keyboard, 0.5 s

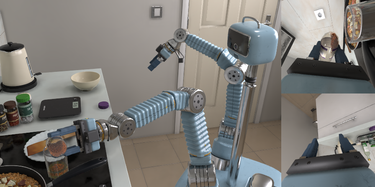R 60 522 1401, -66 74 10, -16 0 -99, 70. L -236 467 630, -78 -11 -62, 17 91 -37, 46. Camera 1524, 0 44 90, 100 0 0

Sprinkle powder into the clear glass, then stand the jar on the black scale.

L> d1 r4 w2 i21 j9 x10
